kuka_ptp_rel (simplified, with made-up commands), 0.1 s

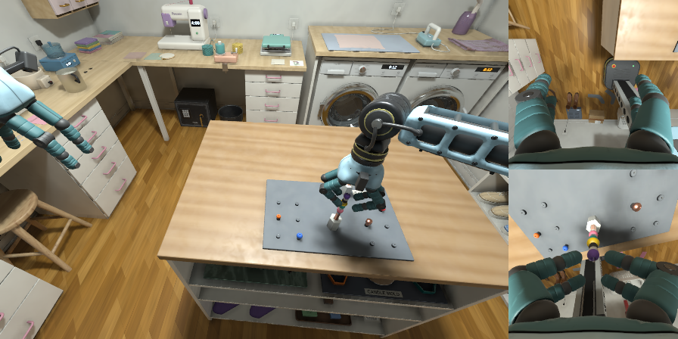R joints 99 46 -100 102 -77 88 -21, 450 -176 137, -13 4 -99, -26 -97 0, 25, tips 19 -20 109, 19 21 109, -19 18 109, -19 -18 109. L joints 3 116 18 108 121 -100 114, 375 381 323, 0 0 -100, 0 -100 0, 112, tips 19 66 131, 19 -66 131, -19 -66 131, -19 66 131. Torso joints 722. Base. Camera 134 8 563, 69 6 -72, 9 -100 0

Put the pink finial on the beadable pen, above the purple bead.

R: PTP_REL {A1 0.10, A2 -0.04, A3 0.10, A4 -0.02, A5 0.10, A6 0.15, A7 0.04}
R: GRIP(23.1)
